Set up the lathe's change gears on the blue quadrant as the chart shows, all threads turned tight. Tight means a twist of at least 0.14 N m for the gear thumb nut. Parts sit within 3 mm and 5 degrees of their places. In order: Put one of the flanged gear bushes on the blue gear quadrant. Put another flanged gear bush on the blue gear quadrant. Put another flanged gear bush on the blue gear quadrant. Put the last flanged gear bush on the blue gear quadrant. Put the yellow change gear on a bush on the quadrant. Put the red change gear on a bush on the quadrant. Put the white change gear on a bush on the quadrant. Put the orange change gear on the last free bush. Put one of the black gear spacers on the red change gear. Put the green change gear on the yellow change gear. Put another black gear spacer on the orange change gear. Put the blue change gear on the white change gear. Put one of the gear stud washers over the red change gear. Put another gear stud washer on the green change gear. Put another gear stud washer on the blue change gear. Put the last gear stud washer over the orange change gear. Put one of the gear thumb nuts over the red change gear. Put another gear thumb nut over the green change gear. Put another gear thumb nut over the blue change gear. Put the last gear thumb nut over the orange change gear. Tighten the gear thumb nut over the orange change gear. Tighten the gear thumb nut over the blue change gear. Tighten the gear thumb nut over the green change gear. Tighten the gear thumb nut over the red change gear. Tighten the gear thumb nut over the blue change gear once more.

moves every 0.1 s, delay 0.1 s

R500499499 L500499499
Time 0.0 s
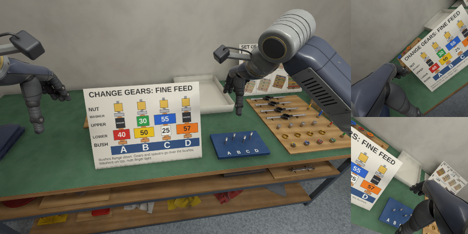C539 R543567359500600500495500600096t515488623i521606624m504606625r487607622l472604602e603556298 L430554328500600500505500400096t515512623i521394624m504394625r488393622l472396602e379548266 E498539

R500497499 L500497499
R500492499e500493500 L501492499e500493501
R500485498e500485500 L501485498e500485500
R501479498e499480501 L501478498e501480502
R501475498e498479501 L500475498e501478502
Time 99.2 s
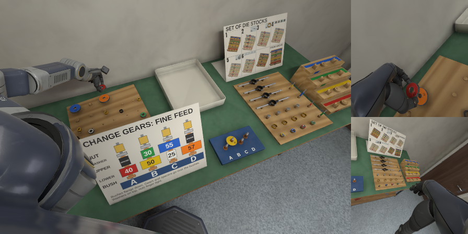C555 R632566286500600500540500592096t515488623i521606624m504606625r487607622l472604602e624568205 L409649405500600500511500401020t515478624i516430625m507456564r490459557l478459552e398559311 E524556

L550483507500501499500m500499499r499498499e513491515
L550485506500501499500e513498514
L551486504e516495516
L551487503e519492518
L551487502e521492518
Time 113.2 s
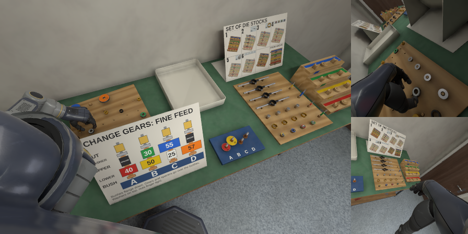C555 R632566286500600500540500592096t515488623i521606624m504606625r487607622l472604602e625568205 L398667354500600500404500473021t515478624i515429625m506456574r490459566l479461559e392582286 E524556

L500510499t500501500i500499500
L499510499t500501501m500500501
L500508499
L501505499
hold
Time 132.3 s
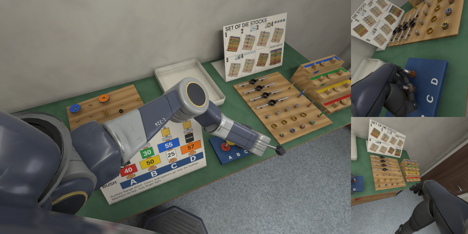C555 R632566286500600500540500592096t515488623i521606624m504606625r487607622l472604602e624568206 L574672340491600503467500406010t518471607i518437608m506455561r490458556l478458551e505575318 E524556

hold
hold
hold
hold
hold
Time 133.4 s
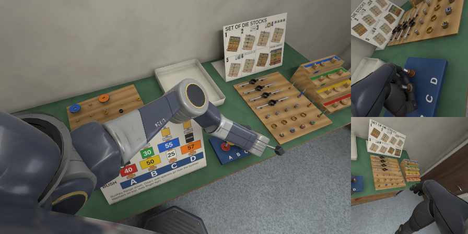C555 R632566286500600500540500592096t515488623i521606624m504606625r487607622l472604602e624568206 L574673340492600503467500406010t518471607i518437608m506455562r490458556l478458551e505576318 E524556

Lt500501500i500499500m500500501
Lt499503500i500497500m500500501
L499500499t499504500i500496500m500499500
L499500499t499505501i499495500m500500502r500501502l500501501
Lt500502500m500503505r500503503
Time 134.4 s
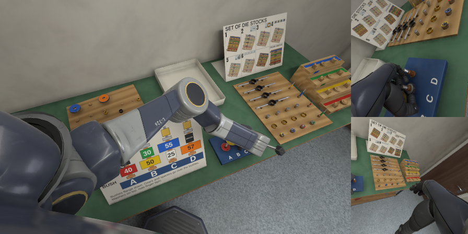C555 R632566286500600500540500592096t515488623i521606624m504606625r487607622l472604602e624568205 L574672340492600503467500406017t517476607i517430608m506457574r490460562l478461557e505575318 E524556

L499474499m500499505r500500502
L499471500m500500499r500500502l501500501e499481508
L498473500m500501498r500500502
L498479499m500501498
L498487499m500500498
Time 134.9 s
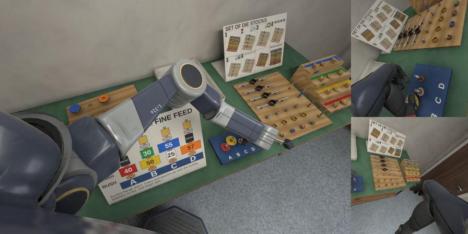C555 R632566286500600500540500592096t515488623i521606624m504606625r487607622l472604602e624568205 L574658340492600503467500406017t517476607i517430608m506457577r490460566l479460560e503566323 E524556

L499494500m500500498
L499498500m500500498
hold
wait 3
L497499499
hold
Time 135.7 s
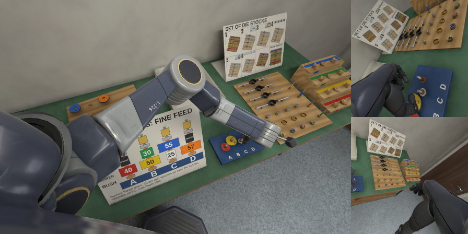C555 R632566286500600500540500592096t515488623i521606624m504606625r487607622l472604602e624568205 L574656340491600503467500406017t517476607i517430608m506457575r490460566l479460560e502564324 E524556

L498499500
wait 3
Lt500501503i499498504
Lt501509511i498488513
Lt500522517i498475516
Lt499531512i499473510
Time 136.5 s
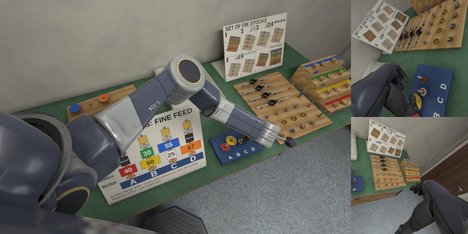C555 R632566286500600500540500592096t515488623i521606624m504606625r487607622l472604602e624568205 L573656340491600503467500406022t518478611i515425615m506457575r490460566l479460560e501564324 E524556

Lt498526505i501480502
Lt498514500i501490499
Lt499505499
hold
Lt500498501i500502501
L497495502t500489501i500510501
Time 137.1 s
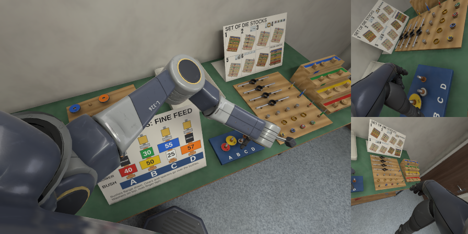C555 R632566286500600500540500592096t515488623i521606624m504606625r487607622l472604602e624568205 L573656340491600503467500406071t515512623i515396624m506457575r490460566l479460560e501564324 E524556

L496489505t500488501i500512501
L491483512500499500500t500488501i500511500
L485480519500498500500i500504500e486485512
L479477528500498499500i500503500e478481516
L474477534500498499500t500499498e471483518
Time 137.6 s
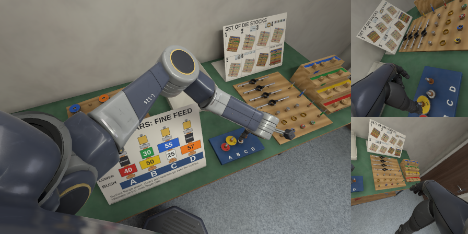C555 R632566286500600500540500592096t515488623i521606624m504606625r487607622l472604602e624568205 L570650345491600503468500405048t516496626i515410625m506457575r490460566l479460560e497559328 E524556

L469479536500498498500t499503500i500506500m500500499e466484518
L467481535499498498500t499501500i499500500e465485516
L465483535499498498500t500499500i500501500e465485513
L463485534499498498500t500493500i500504500m500500499r500500499l500500499e463487511
L460488533499499498500t501489500i501510500m500500497r500500497l500500497e462489509
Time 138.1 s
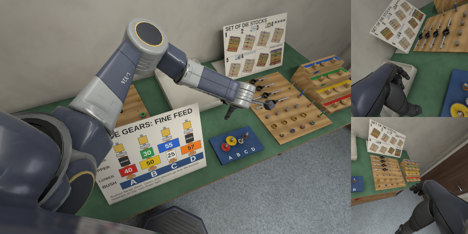C555 R632566286500600500540500592096t515488623i521606624m504606625r487607622l472604602e624568205 L554639364495600502472500404047t515497625i515413626m506457574r490460566l479460560e479550337 E524556

L459489532500499498500t500500499i500497500m500500501r500500501l500501500
L457491530500499498500
L456493528499499498500r500500502l500500502e461493502
L455495526e464494500
L454497524500500499500e465495498
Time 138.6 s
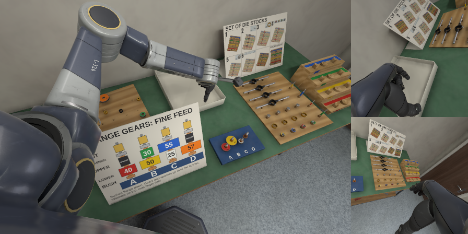C555 R632566285500600500540500592096t515488623i521606624m504606625r487607622l472604602e624568205 L532633381498600501474500404045t515494624i515412626m506457574r490460566l479461559e457545340 E524556

L453500522500500498500e464497496
L451501521500499499500e467499495
L451502518e468498493
L451503516e470499492
L450505515500499500500e471501491
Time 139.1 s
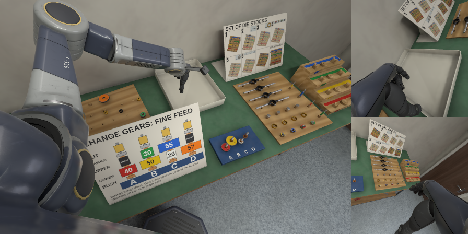C555 R632566285500600500540500592096t515488623i521606624m504606625r487607622l472604602e624568205 L507634393500600500474500403046t515495624i515412626m506457575r490460566l478461560e438543338 E524556

L450506513500498500500e472502490
L450508511e469510488
L450509510500498500500e469516487
L449510508e472511486
L449511507500497499500e479505488
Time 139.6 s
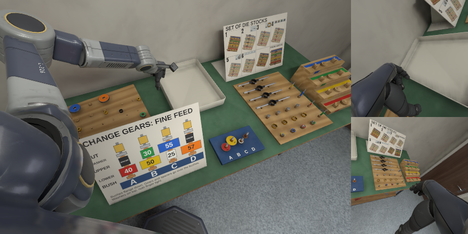C555 R632566285500600500540500592096t515488623i521606624m504606625r487607622l472604602e624568205 L480638401500600500477500403046t515495624i515412626m506457575r490460566l478461560e421546331 E524556

L450512506500496500500e479512487
L451512504500497500500e476519484
L450513503500496500500
L450513503500495500500
L451514502500495500500
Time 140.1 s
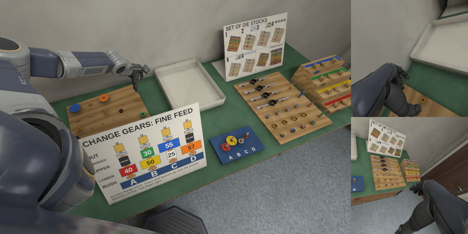C555 R632566286500600500540500592096t515488623i521606624m504606625r487607622l472604602e624568205 L452644404500600500483500401046t515495624i515412626m506457575r490460566l478461560e409553323 E524556

L451515502501495500500e488513487
L450515501501494500500e490513488
L450515500500493500500
L451515500500492500500
L452515500500492501500
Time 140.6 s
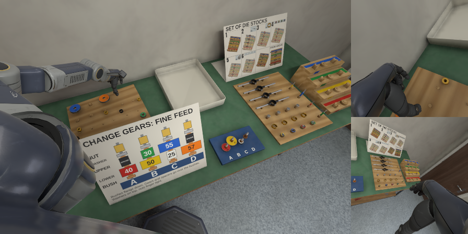C555 R632566286500600500540500592096t515488623i521606624m504606625r487607622l472604602e624568205 L425653405501600500494500400046t515495624i515412626m506457575r490460566l478461560e402561315 E524556

L457514499500493501500
L464512499500493500500
L474508500500494500500e503510500
L482505500500496500500
L491502499
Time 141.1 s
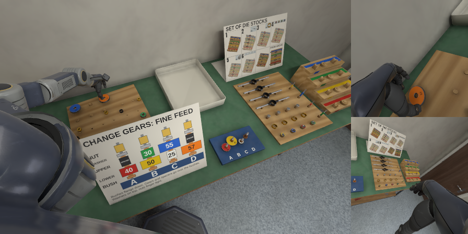C555 R632566286500600500540500592096t515488623i521606624m504606625r487607622l472604602e625568205 L404660405501600500507500400046t515495624i515412626m506457575r490460566l478461560e401571311 E524556

L497500499
L500499499
hold
hold
hold
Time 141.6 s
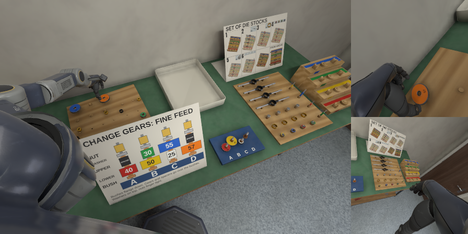C555 R632566286500600500540500592096t515488623i521606624m504606625r487607622l472604602e624568205 L402661406500600500509500400046t515495624i515412626m506457575r490460566l478461560e401572311 E524556

hold
L501498499
hold
L501499499
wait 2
L500506497501501501500
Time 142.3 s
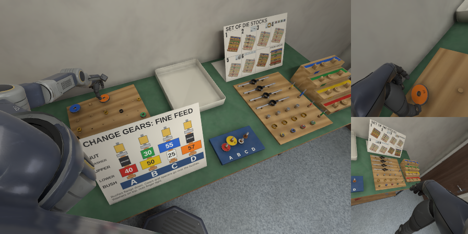C555 R632566286500600500540500592096t515488623i521606624m504606625r487607622l472604602e624568205 L402661406500600500509500400046t515495624i515412626m506457575r490460566l478461560e401572311 E524556

L499513496501502501500
L499516497500502500500
L500515498500502500500
L500513499
L500511499
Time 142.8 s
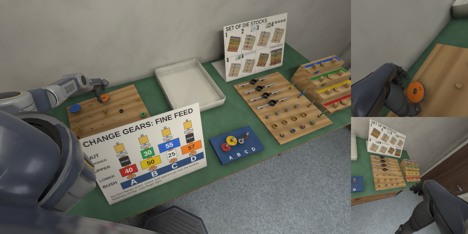C555 R632566286500600500540500592096t515488623i521606624m504606625r487607622l472604602e624568205 L402667405500600500506500400046t515495624i515412626m506457575r490460566l478461560e403578311 E524556

L500507499
L500505499
hold
hold
hold
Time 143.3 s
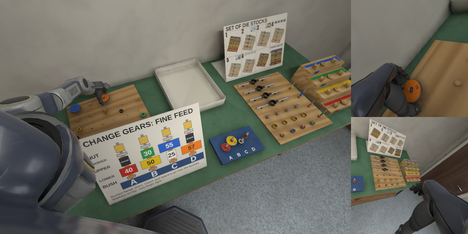C555 R632566286500600500540500592096t515488623i521606624m504606625r487607622l472604602e624568205 L402672405500600500505500400046t515495624i515412626m506457575r490460566l478461560e406582311 E524556

L500499498500501500500t500493501i500504500
hold
Lt500494500i500504500
Li500504500
Lt500498500i500504500
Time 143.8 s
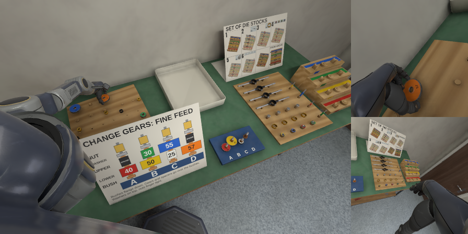C555 R632566286500600500540500592096t515488623i521606624m504606625r487607622l472604602e624568205 L402672405500600500504500400036t515488625i515416626m506457575r490460566l478461560e405582311 E524556

Lt500497500i500505500
Li500505500
Lt500499500i500503500
Lt501493499i501508499m500500498r500500498l500500498
Lt501487498i501513498m500500497r500500497l501500497
L500496499t500486498i501514498m500500497r500500497
L500489499t500484498i501515498m500500497r500500497l501499497
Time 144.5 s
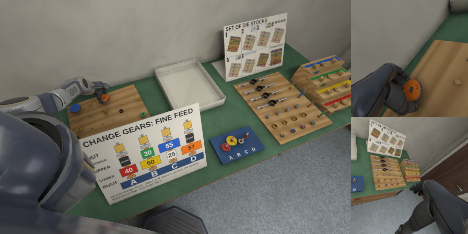C555 R632566286500600500540500592096t515488623i521606624m504606625r487607622l472604602e624568205 L402672405500600500505500400032t515486624i515421625m506457572r490460564l479461558e405582311 E524556

L502480500m500500497r500500497e491481501
L506471501t501485498m500500497r500500497l500500498
L517468502500501500500m500500497r500500497l500500498
L533471503500503500500
L545476505500504500500m500500497r500499497l500499498e505471515
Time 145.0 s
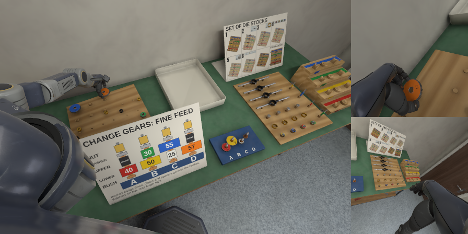C555 R632566286500600500540500592096t515488623i521606624m504606625r487607622l472604602e625568205 L407659406499600500503500400032t515486624i515421625m506457567r490460560l479460554e401571311 E524556

L548479505500504500500e510474519
L549481504500504500500m500500497l500499498e513477519
L550482502500504500500e515478518
L550483501500504499500m500499498r500499499l500499499e514487515
L549485500500503499500e512497511
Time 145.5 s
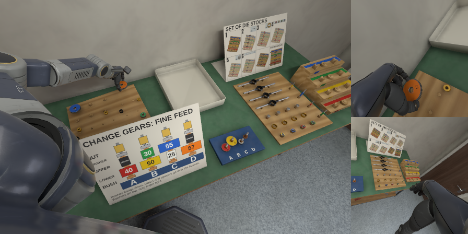C555 R632567286500600500540500592096t515488623i521606624m504606625r487607622l472604602e624569205 L434649408499600501495501400032t515486624i515421625m506456564r490459557l478459551e406558320 E524556

L550486499500502500500
L551486498500502500500m500499500r499498499
L551487496500503500500e520492515
L550488495e522492515
L550488493500502500500e523497515
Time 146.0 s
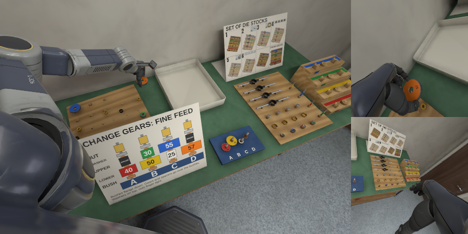C555 R632566286500600500540500592096t515488623i521606624m504606625r487607622l472604602e624568205 L461642408499600501490500400033t515486624i515421625m506455563r490457556l478458551e414554327 E524556

L550489492e524498514
L550490491500501499500e527496514
L550491489500501499500
L550492487500501500500
L549494485e531501512
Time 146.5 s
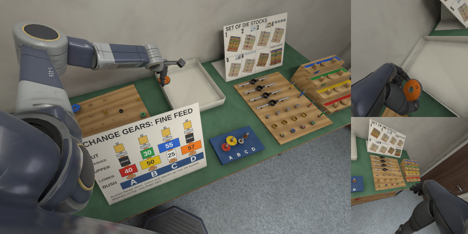C555 R632566285500600500540500592096t515488623i521606624m504606625r487607622l472604602e624568205 L489637404500600500488500401033t515486624i515421625m506455563r490457556l478458551e427552334 E524556

L548495484e533499511
L548496483e534500510
L548497481e535504507
L547498479e536505506
L546500477e538506504
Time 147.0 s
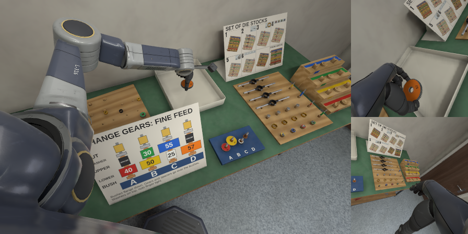C555 R632566285500600500540500592096t515488623i521606624m504606625r487607622l472604602e624568205 L516635395500600500488500401033t515486624i515421625m506455563r490457556l478458551e444552339 E524556

L545501476e538506502
L543502474e538506500
L542505472500499500500e538508497
L542506471e540509495
L540508470e540510493
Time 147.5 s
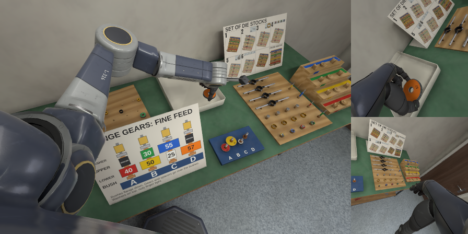C555 R632567285500600500540500592096t515488623i521606624m504606625r487607622l472604602e624569205 L541639381499600500489500401033t515486624i515421625m506455563r490457556l478458551e464556340 E524556

L538511469e538512491
L538511469e537513488
L536513467e537514485
L535515467501501499500e538513482
L534518467501502499500e537515479
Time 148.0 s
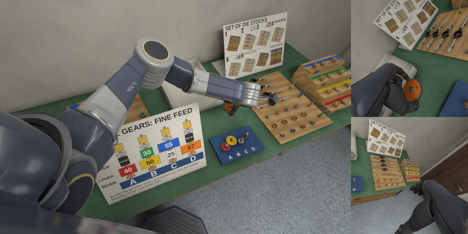C555 R632566285500600500540500592096t515488623i521606624m504606625r487607622l472604602e624568205 L562644364499600500489500401033t515486624i515421625m506455563r490457556l478458551e484561334 E524556

L533519467500502500500e535517476
L530519469500502500500e531517475
L524517474500503500500e526515477
L518513481e520511480
L512509487500502499500
